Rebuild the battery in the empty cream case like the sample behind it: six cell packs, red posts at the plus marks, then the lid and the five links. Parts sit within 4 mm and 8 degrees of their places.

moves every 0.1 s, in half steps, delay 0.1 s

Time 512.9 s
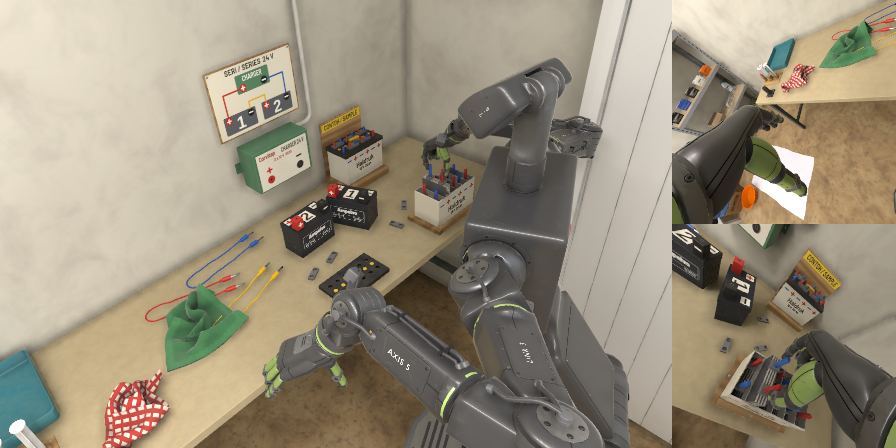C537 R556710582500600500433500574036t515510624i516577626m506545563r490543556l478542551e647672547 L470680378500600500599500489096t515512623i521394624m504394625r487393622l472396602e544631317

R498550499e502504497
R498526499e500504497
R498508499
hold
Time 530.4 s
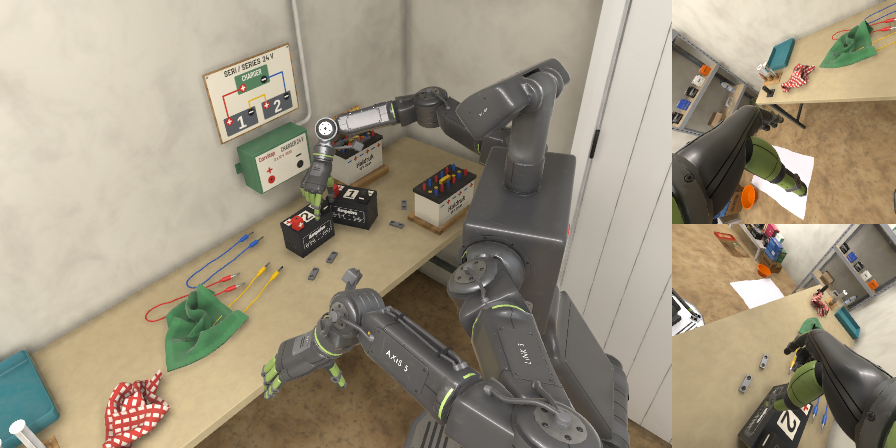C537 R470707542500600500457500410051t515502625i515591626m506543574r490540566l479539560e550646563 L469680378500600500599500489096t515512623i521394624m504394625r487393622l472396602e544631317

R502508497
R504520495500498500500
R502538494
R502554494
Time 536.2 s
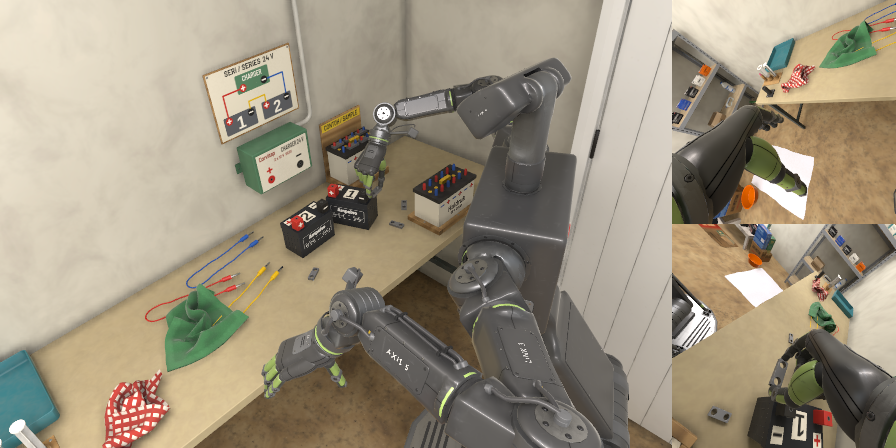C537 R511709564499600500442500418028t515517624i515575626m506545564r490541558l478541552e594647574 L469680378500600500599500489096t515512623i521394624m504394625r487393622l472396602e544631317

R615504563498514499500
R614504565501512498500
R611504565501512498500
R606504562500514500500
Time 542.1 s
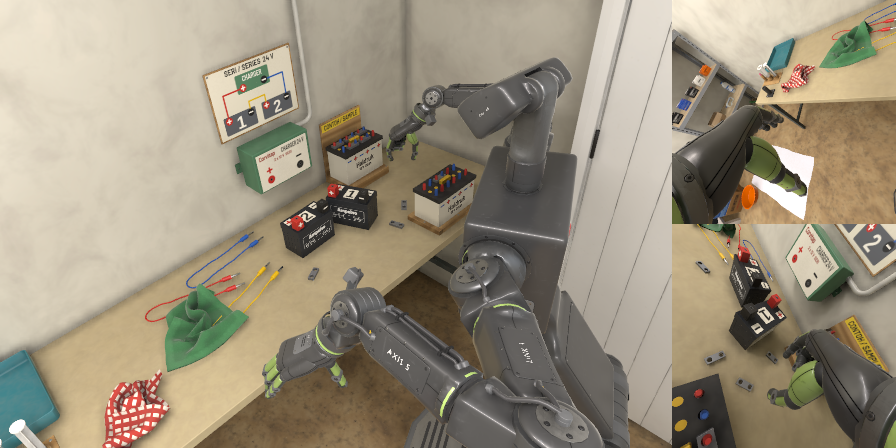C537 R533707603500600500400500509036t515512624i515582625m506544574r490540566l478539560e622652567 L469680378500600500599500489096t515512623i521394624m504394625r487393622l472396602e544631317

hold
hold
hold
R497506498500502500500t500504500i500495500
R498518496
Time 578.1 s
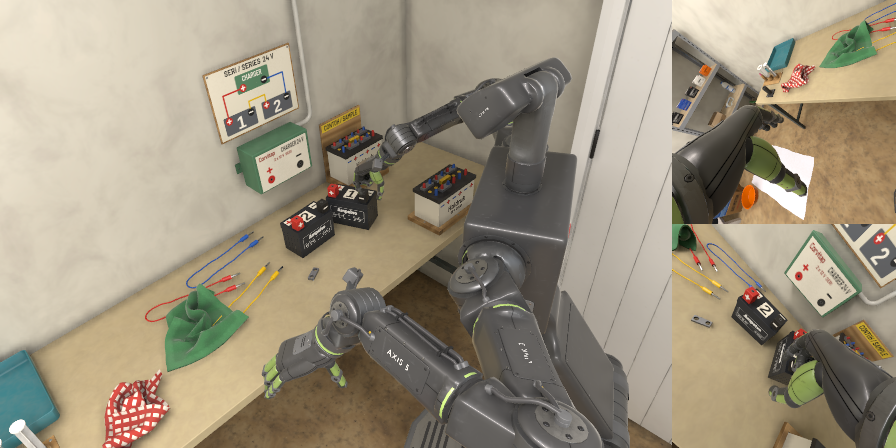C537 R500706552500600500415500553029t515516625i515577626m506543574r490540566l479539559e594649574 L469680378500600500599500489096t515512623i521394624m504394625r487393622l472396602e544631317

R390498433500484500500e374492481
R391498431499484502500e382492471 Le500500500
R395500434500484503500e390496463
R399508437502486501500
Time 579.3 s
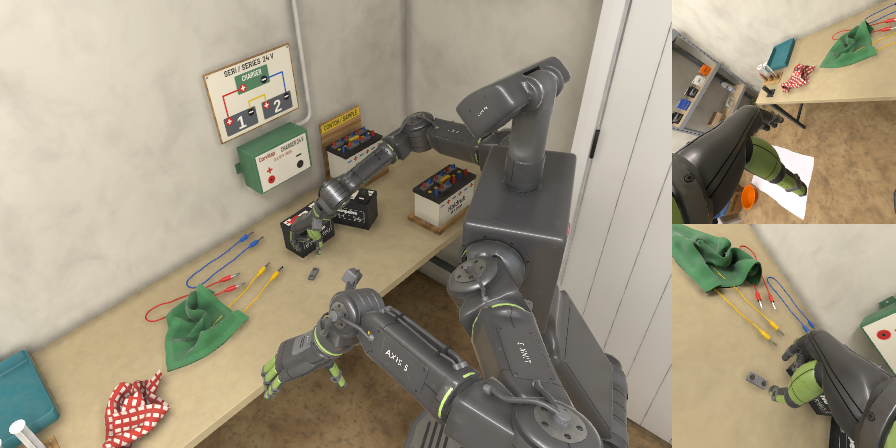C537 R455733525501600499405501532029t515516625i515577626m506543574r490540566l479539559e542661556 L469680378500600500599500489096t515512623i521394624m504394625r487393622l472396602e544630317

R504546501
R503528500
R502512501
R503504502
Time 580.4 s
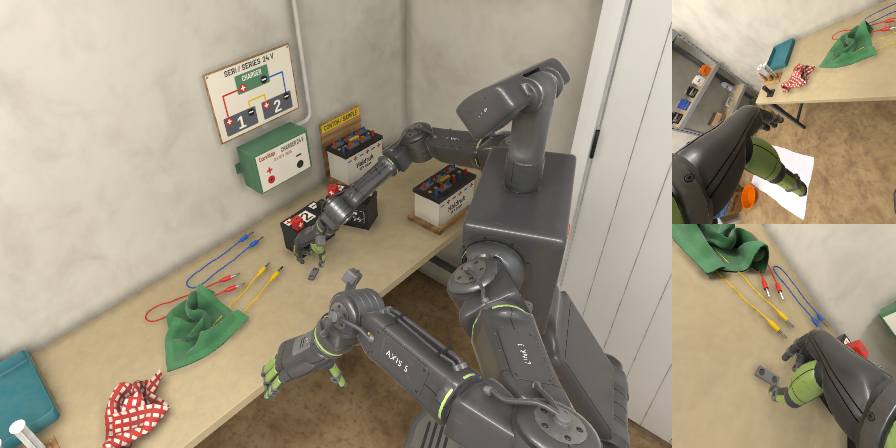C537 R456743525500600500405500532029t515516625i515577626m506543574r490540566l479539559e541668554 L469680378500600500599500489096t515512623i521394624m504394625r487393622l472396602e544631317

hold
hold
R503504500t500505500i500494500
R501510498
R501522498t500505500i500494500
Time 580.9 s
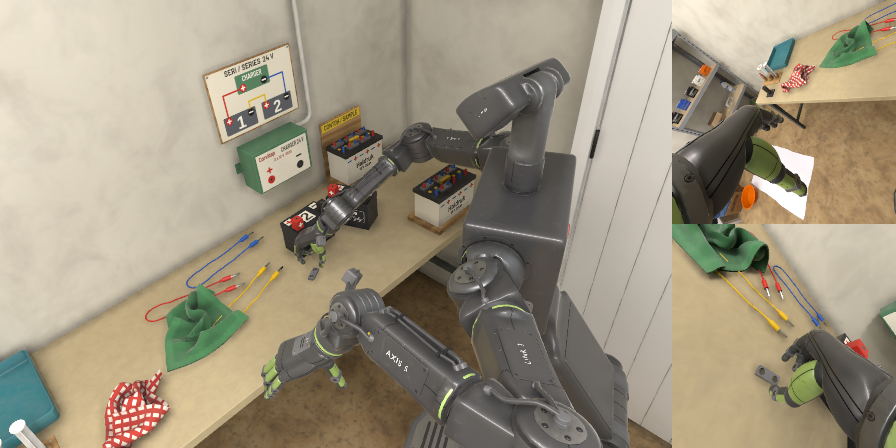C537 R456744525500600500405500532025t515519625i515574626m506543574r490540566l479539559e541668554 L469680378500600500599500489096t515512623i521394624m504394625r487393622l472396602e544631317

R501530498t500505500i500494500
R502532497t500504500i500494500
R501528498t500505500i500494500
R503520500t500505500i500494500
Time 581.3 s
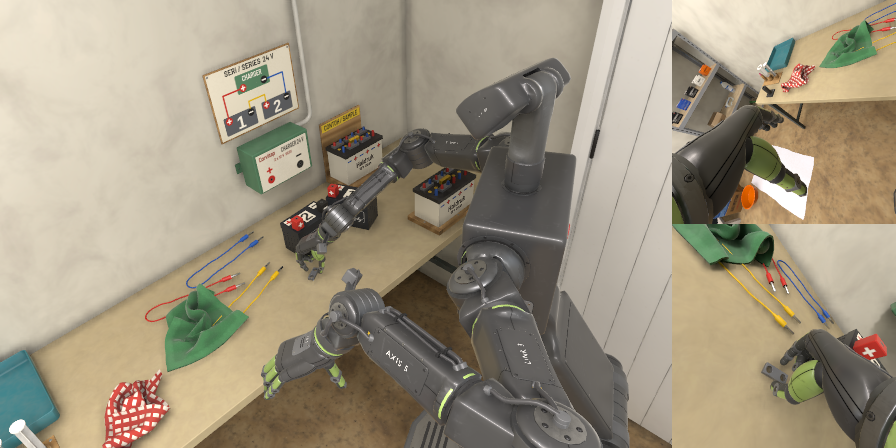C537 R456750524500600500405500532016t515524625i515567626m506543574r490540566l479539559e541671552 L469680378500600500599500489096t515512623i521394624m504394625r487393622l472396602e544631317

R502512501t500505500i500493500
R502504501t500505500i501493500
R504504501500502500500t500505500i501493500
Rt500501499i501492499
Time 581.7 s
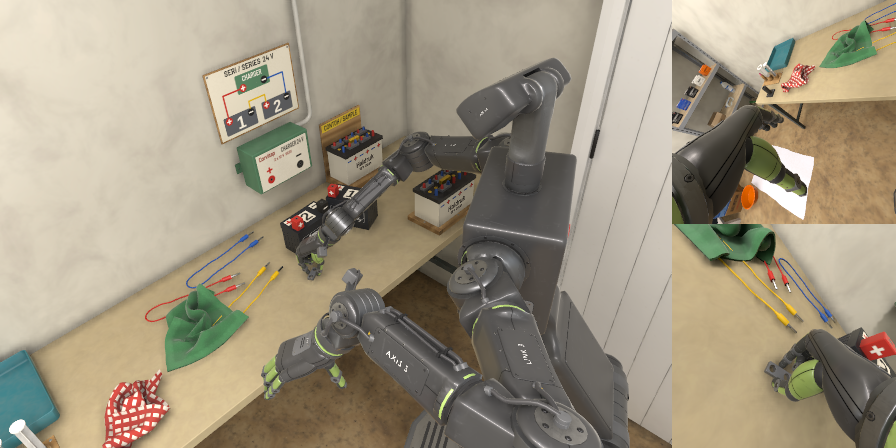C537 R455752524499600500405499533008t515529625i515562627m506543574r490540566l479539559e540673551 L469680378500600500599500489096t515512623i521394624m504394625r487393622l472396602e544631317

Rt500504499i501493498
Rt501509497i502490496m500500497r500500497l500500498
Ri501492497l501500497
Rt501510497i501491497m500500497r500500497
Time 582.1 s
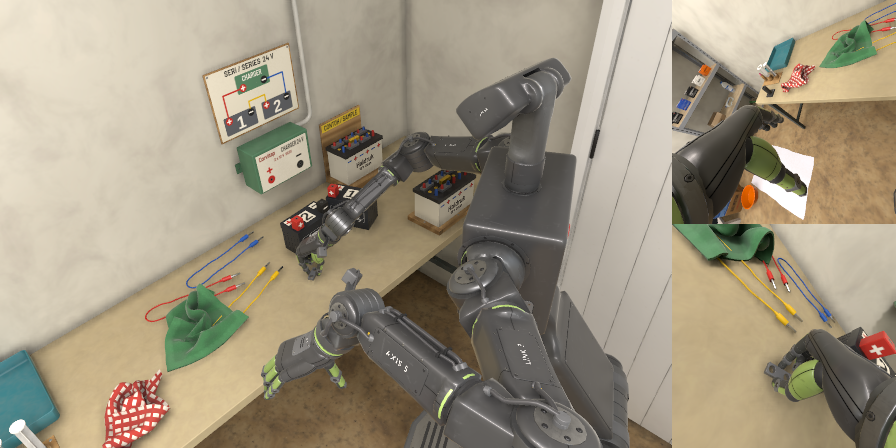C537 R455752524499600501406499533007t515530624i516559626m506543572r490540564l478539558e540674551 L469680378500600500599500489096t515512623i521394624m504394625r487393622l472396602e544631317

Rt501509498m500500497r500500497l501501498
Rm500500497l500500498
Rm500500497r500500497l500500498
hold
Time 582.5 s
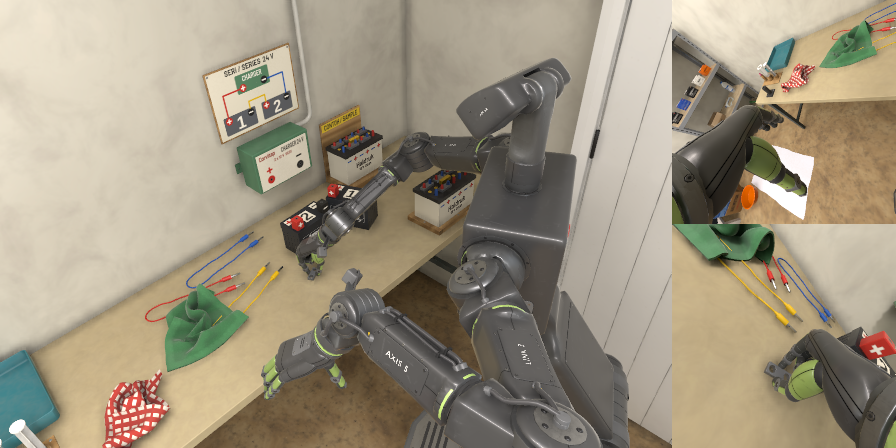C537 R455752524499600500406499533007t515530624i516559626m506544568r491540560l479539555e540674551 L469680378500600500599500489096t515512623i521394624m504394625r487393622l472396602e544631317

Rm500500497r500501498l500501498
R506502499
R506492499
R506478499m500501498r499501499l500501499e498482506
R502452501e497466510
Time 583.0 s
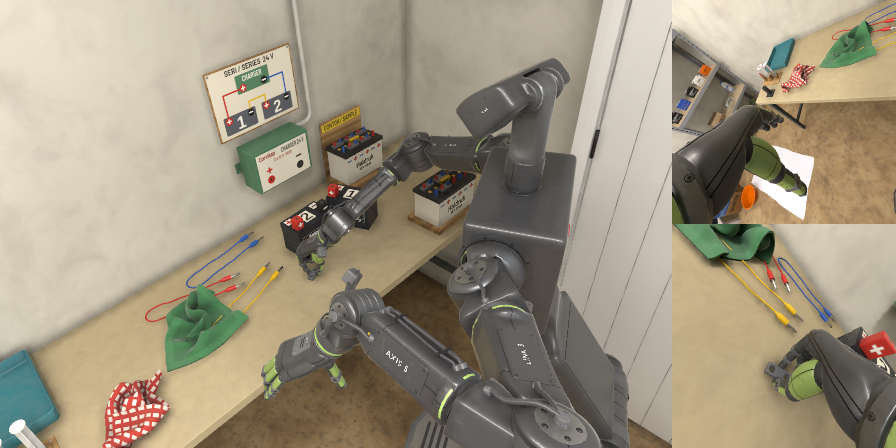C537 R456752524500600500406500533007t515530624i516559626m506544566r491541558l479540553e540673552 L469680378500600500599500489096t515512623i521394624m504394625r487393622l472396602e544631317

R500430503
R502406501
R503390502
R505384504e513440520
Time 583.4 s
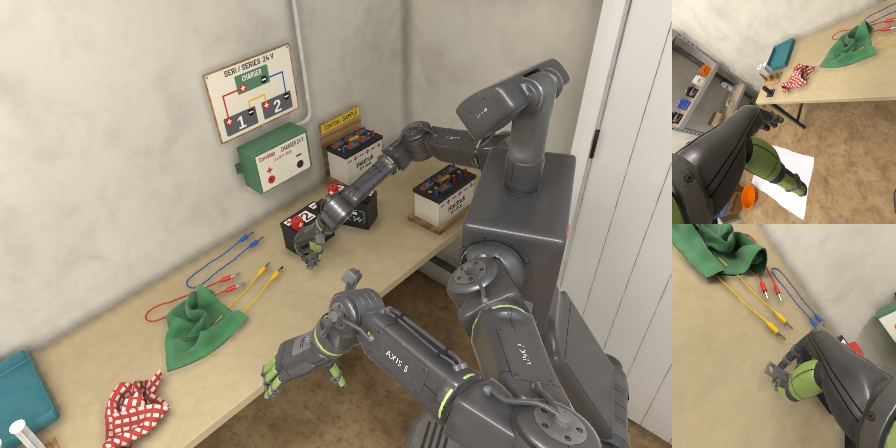C537 R456738524500600500406500533007t515530624i516559626m506545564r490542558l478541552e541665555 L469680378500600500599500489096t515512623i521394624m504394625r487393622l472396602e544631317

R512388507e516440519
R525402516498502499500e523444522
R544426528498506499500
R566450539500508500500
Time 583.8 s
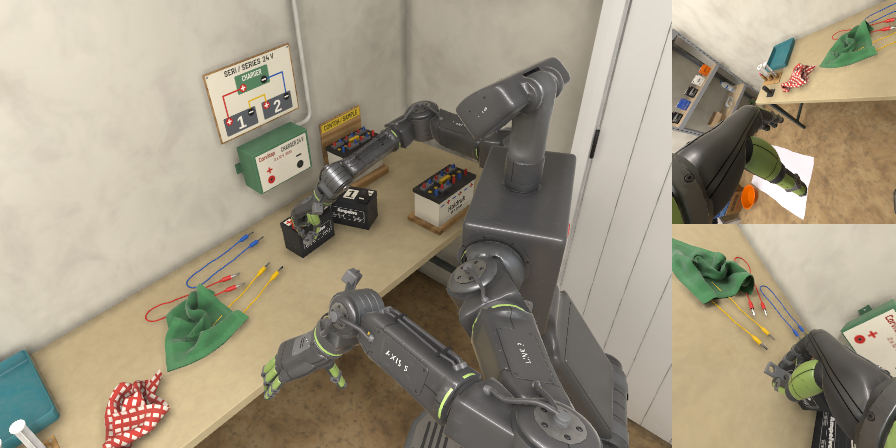C537 R458715526500600500406500534007t515530624i516559626m506545564r490542558l478541552e545653560 L469680378500600500599500489096t515512623i521394624m504394625r487393622l472396602e544631317

R583470549500510500500
R597488560500512500500
R605498563498512499500
R608502566498512499500e613500532
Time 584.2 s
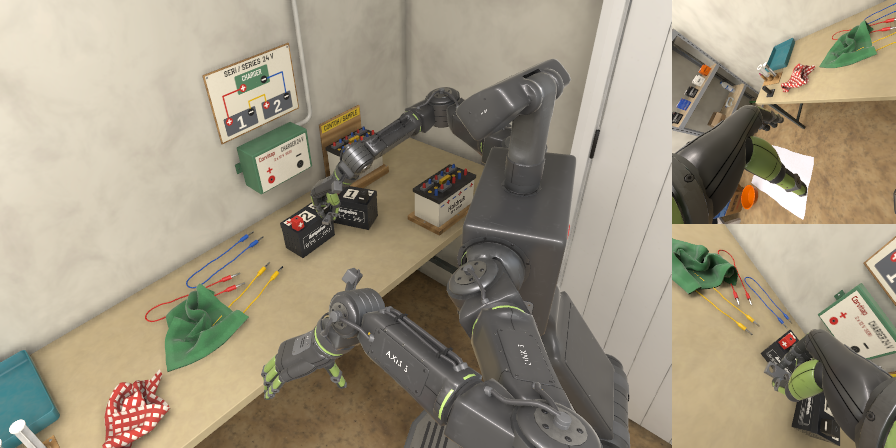C537 R475708536499600500409499541007t515530624i516559626m506545564r490542558l478541552e562650568 L469680378500600500599500489096t515512623i521394624m504394625r487393622l472396602e544631317

R608502566500512500500e616498522
R608502563500514500500e620500513
R608504563500514497500e622504504
R608502566500512497500
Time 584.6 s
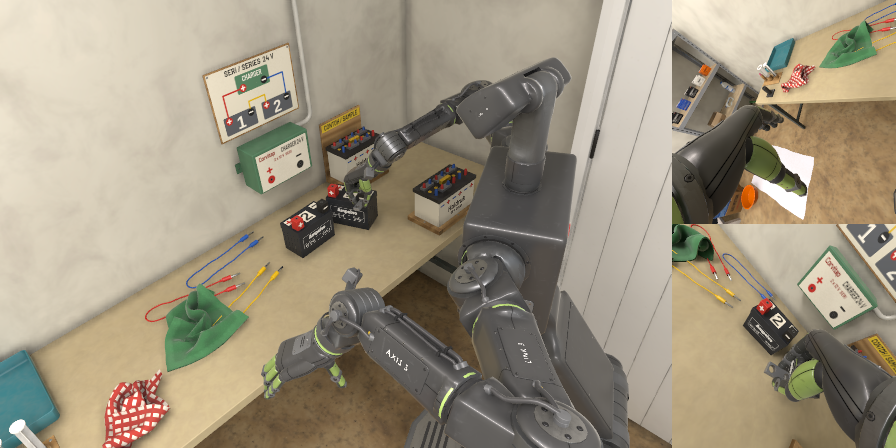C537 R498709550499600500413499549007t515530624i516559626m506545564r490542558l478541552e588650574 L469680378500600500599500489096t515512623i521394624m504394625r487393622l472396602e544631317

R608502566501512498500
R608502563500514500500
R608502563500514500500
R608502563500512500500
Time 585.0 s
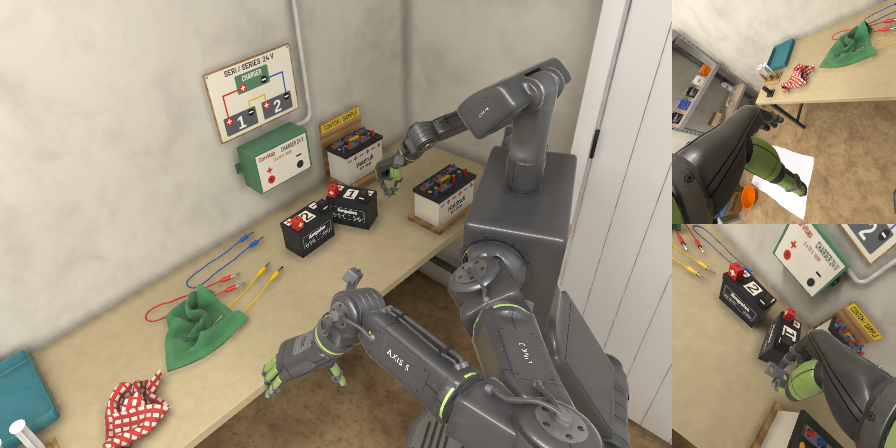C537 R521710564500600500418500558007t515530624i516559626m506545564r490542558l478541552e616651570 L469680378500600500599500489096t515512623i521394624m504394625r487393622l472396602e544631317

R609502559500512500500e611508435
R611502555500514497500e600506433
R609502554500514497500e588506429
R608502553500512500500
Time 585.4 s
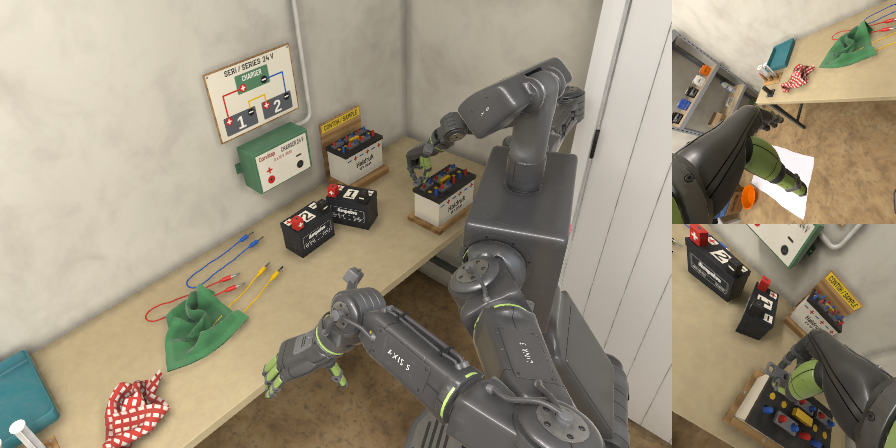C537 R545710577500600500424500565007t515530624i516559626m506545564r490542558l478541552e640653557 L470680378500600500599500489096t515512623i521394624m504394625r487393622l472396602e544631317

R603502547500512500500
R587502540501510498500
R569502531501508498500
R546500522500506500500
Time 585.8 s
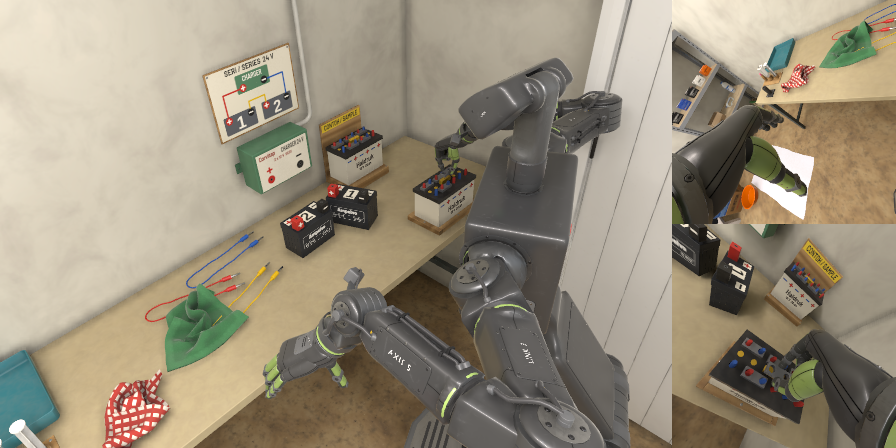C537 R567711587500600500430500572007t515530624i516559626m506545564r490542558l478541552e654652542 L470680378500600500599500489096t515512623i521394624m504394625r487393622l472396602e544631317

R526500515500504500500e512504481
R510500507
R502498501
hold
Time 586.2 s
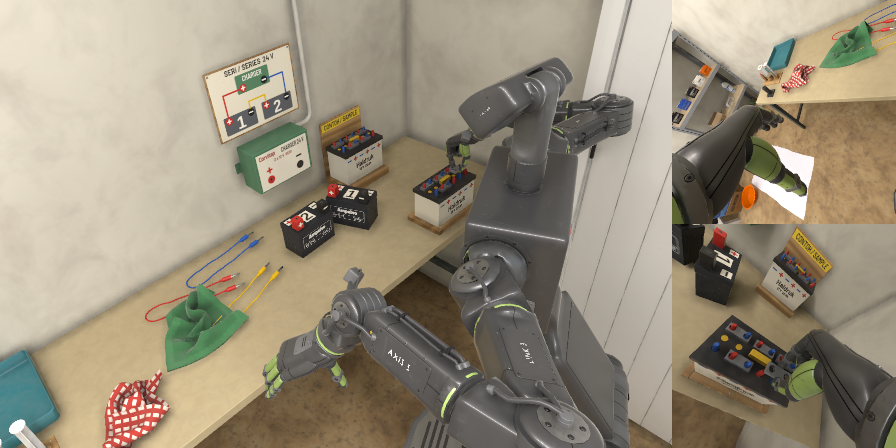C537 R575711591499600500433499574007t515530624i516559626m506545564r490542558l478541552e657652537 L470680378500600500599500489096t515512623i521394624m504394625r487393622l472396602e544631317

hold
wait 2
R494500501
R493502500
hold
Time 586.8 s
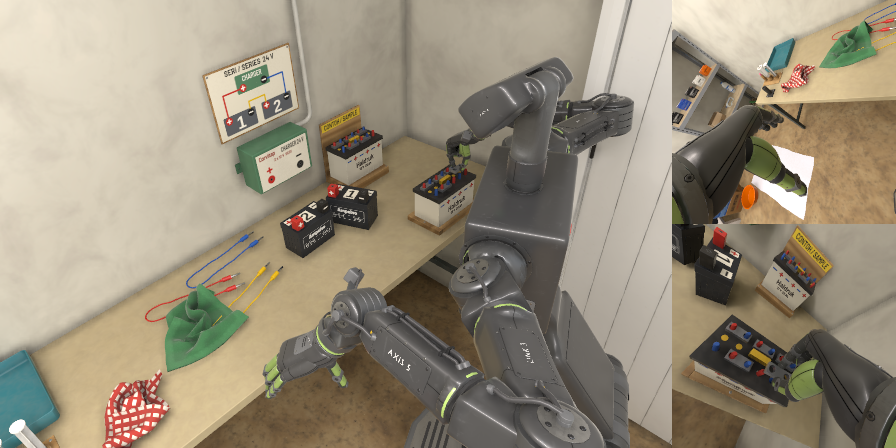C537 R575711590500600500432499574007t515530624i516559626m506545564r490542558l478541552e657651537 L470680378500600500599500489096t515512623i521394624m504394625r487393622l472396602e544631317

hold
hold
R497502498
R497508498
R497514498
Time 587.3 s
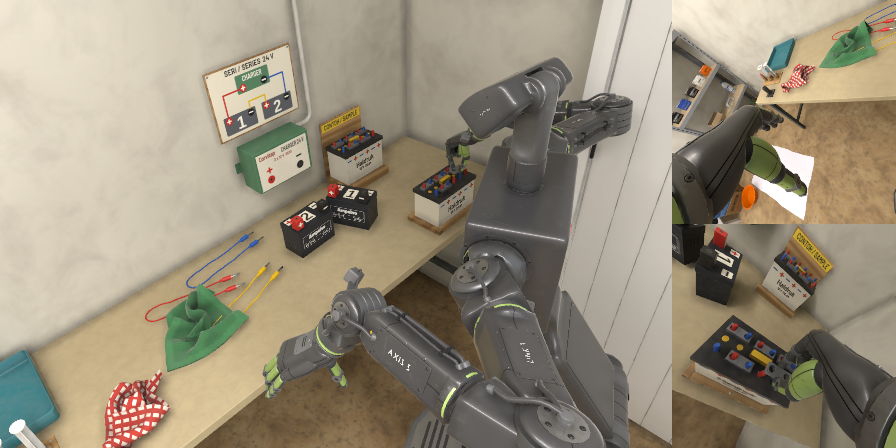C537 R574712590500600500433500574007t515530624i516559626m506545564r490542558l478541552e657652537 L470680378500600500599500489096t515512623i521394624m504394625r487393622l472396602e544631317

R497518498
R497522498
R498522499500502500500
R497520500
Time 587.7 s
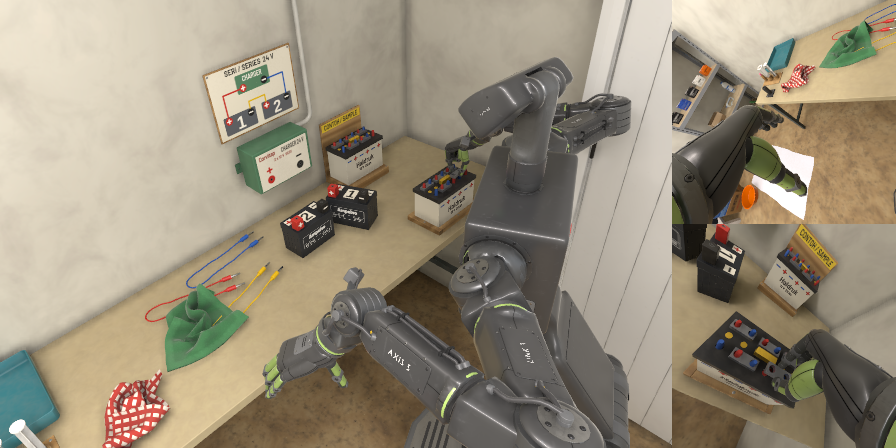C537 R574716590500600500432500574007t515530624i516559626m506545564r490542558l478541552e657652538 L470680378500600500599500489096t515512623i521394624m504394625r487393622l472396602e544631317

R497520500
R497516500
R497508500
hold
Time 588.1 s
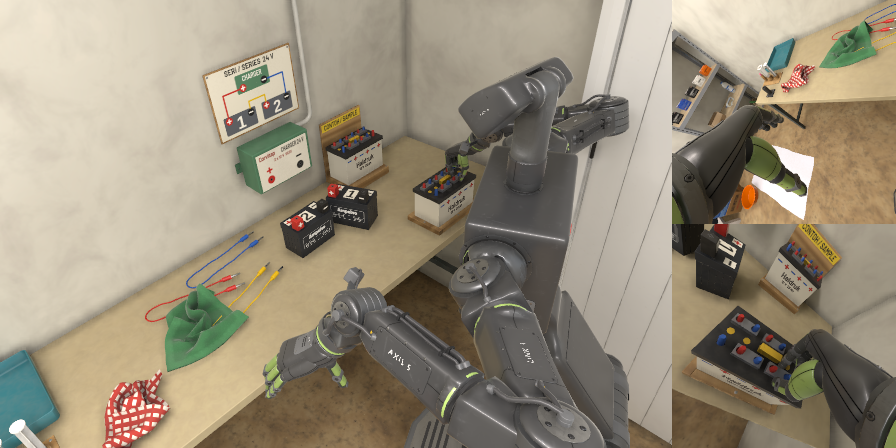C537 R574720590500600500433499574007t515530624i516559626m506545564r490542558l478541552e656653539 L470680378500600500599500489096t515512623i521394624m504394625r487393622l472396602e544631317

R498500499t502507499i501493499m500500501
Rm500499502r500500501l501499501
Ri501493498
Rt501506498i501494498l500500501
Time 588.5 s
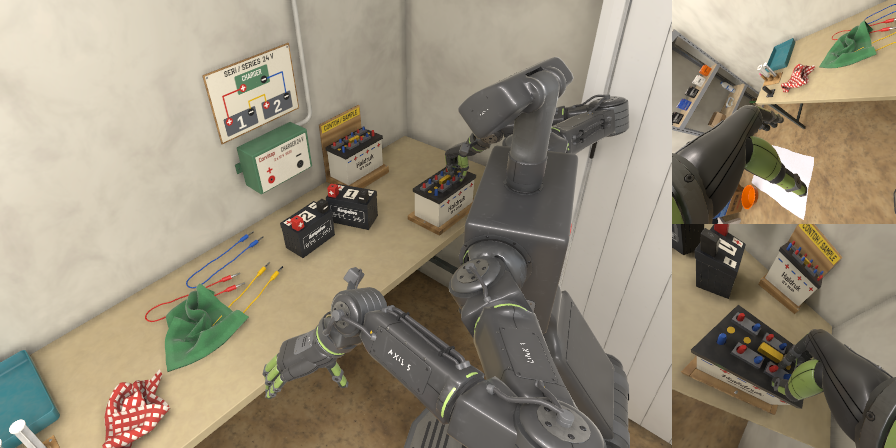C537 R574721590499600501433499574007t516530625i515560627m506544565r490542558l478541553e656653539 L470680378500600500599500489096t515512623i521394624m504394625r487393622l472396602e544631317

R497500500t500502499i500498499m500501499l500501500
R497498500t500499500i500501500r500500499l500501499
Rt500497500i500503500
R497496500t500495500i500505500
R497490500t499485500i499519499m500500502r500500502l500499502
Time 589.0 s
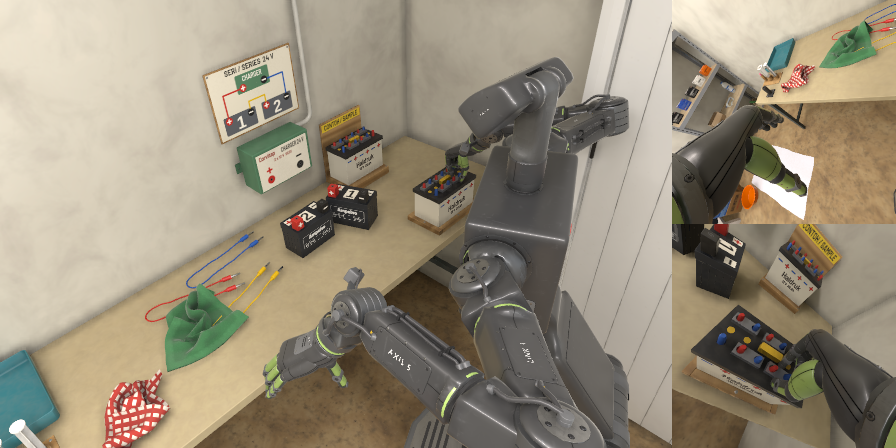C537 R574721590500600500433499574010t516528625i515561626m506545565r490541558l478541553e656653539 L470680378500600500599500489096t515512623i521394624m504394625r487393622l472396602e544631317

R497486500t499475499i500532497m500497505l501497503
R497478500t500478500i501534496m500498505r500499506l501498503e504502495
R498466499t500488499i501515499m500500506l500500502
R501454498t500497500i500500501r500499505l500500502
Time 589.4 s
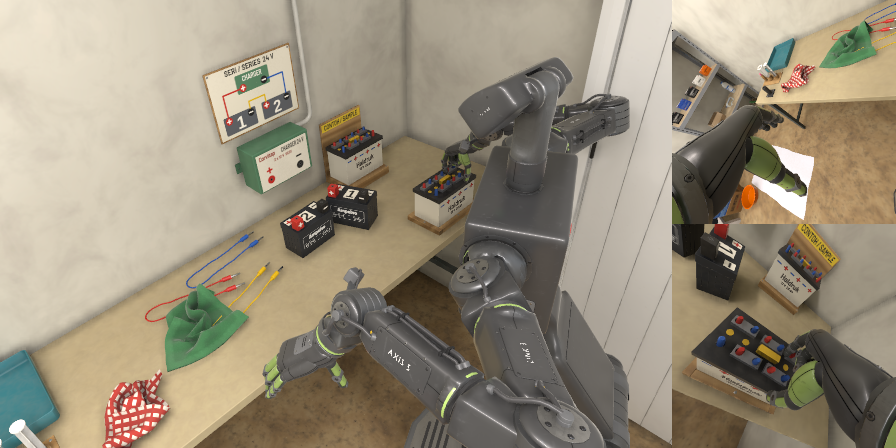C537 R574718590500600500433499574047t515505625i515592624m506543570r490541561l479539555e657652538 L470680378500600500599500489096t515512623i521394624m504394625r487393622l472396602e544631317

R506446499i499494502r500500502
R514440501m500500501r500500502l500500502
R522436501m500500501r500500501l501500502e516492472
R533436500e518496469 Le500500500
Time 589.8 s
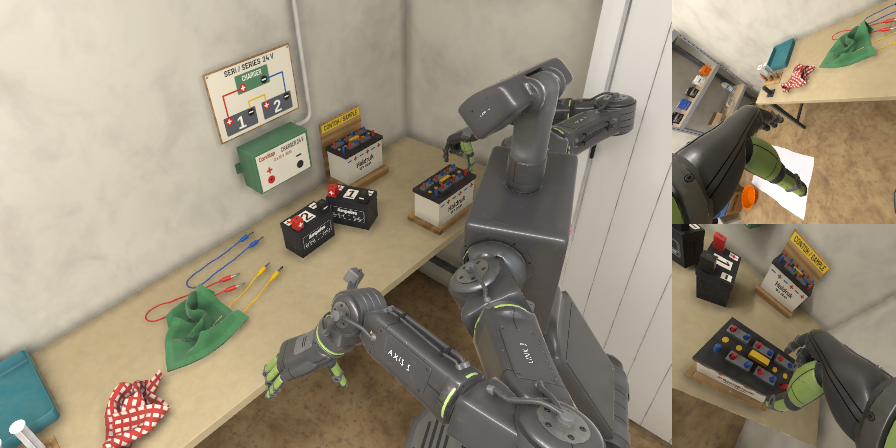C537 R576707589500600501433499574051t515502625i515592625m506544573r490540566l478539558e659650535 L470680378500600500599500489096t515512623i521394624m504394625r487393622l472396602e544631317

R538440499e518496466 Le500500500
R538448499l500500501
R533458500
R524472501
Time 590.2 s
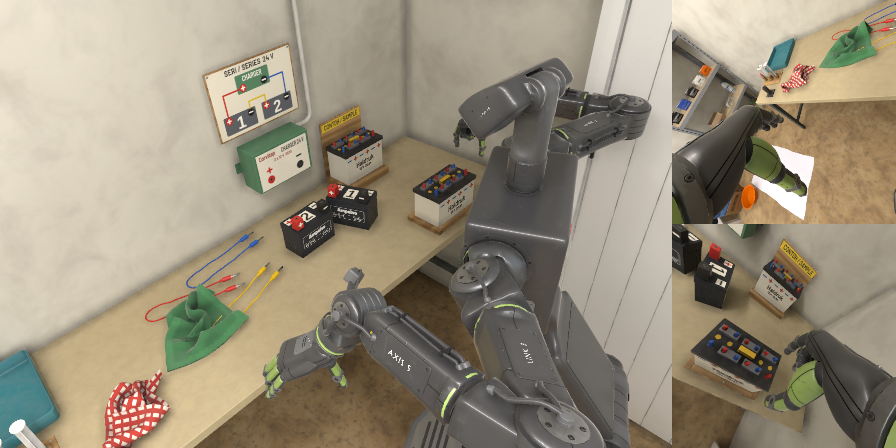C537 R584694589500600501433499574051t515502625i515591625m506544574r490540566l479539559e662649528 L470680378500600500599500489096t515512623i521394624m504394625r487393622l472396602e544631317

R513484502
R504492501
hold
hold
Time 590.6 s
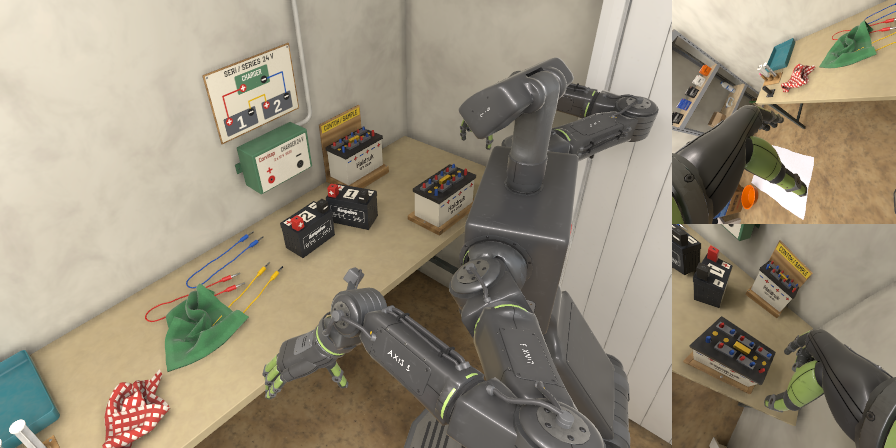C537 R588690589500600501433499574051t515502625i515591625m506544574r490540566l479539560e664648525 L470680378500600500599500489096t515512623i521394624m504394625r487393622l472396602e543631317

hold
hold
hold
hold
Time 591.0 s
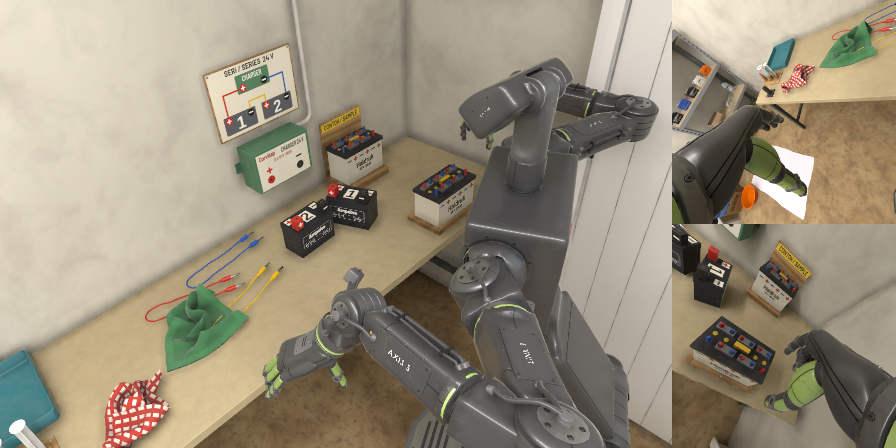C537 R588690589500600500433500574051t515502625i515591625m506544574r490540566l479539560e664648525 L470680378500600500599500489096t515512623i521394624m504394625r487393622l472396602e544631317

hold
hold
hold
hold
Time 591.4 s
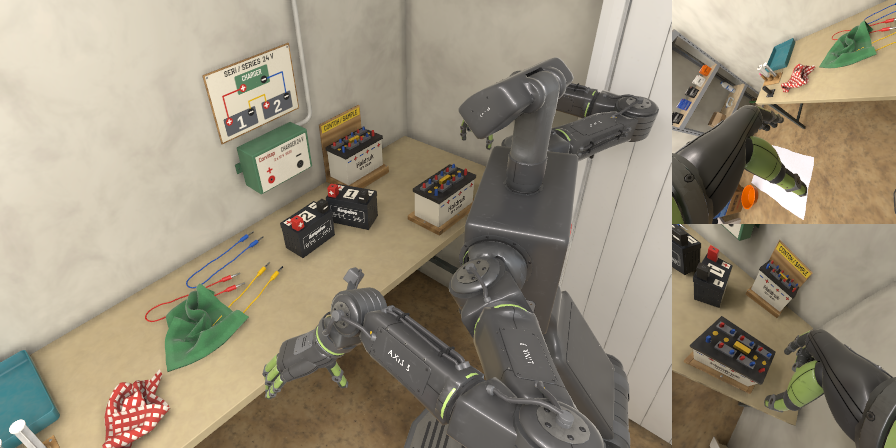C537 R588690589500600500433500574051t515502625i515591625m506544574r490540566l479539560e664648525 L470680378500600500599500489096t515512623i521394624m504394625r487393622l472396602e544631317

done
